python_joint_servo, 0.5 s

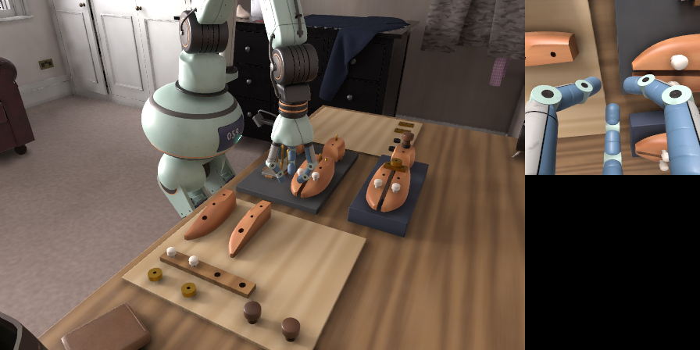R joints 33 32 107 10 36 -94, 390 -257 105, 0 3 -100, 59 81 3, 30, tips 0 -23 147, 20 11 146, -20 12 146. Torso joints 281. Base. Camera 698 -959 538, -42 76 -49, 88 48 0
arm.servo_j([0.574, 0.555, 1.868, 0.167, 0.627, -1.646])
arm.gripper.move(0.030)
arm.move_thumb(0.000, -0.023, 0.147)
arm.move_index(0.020, 0.011, 0.146)
arm.move_middle(-0.020, 0.012, 0.146)
torso.move(0.281)
base.move(0.000, 0.000, 0.000)

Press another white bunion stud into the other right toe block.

arm.servo_j([0.791, 0.680, 1.680, 0.162, 0.704, -1.861])
arm.move_thumb(0.000, -0.023, 0.146)
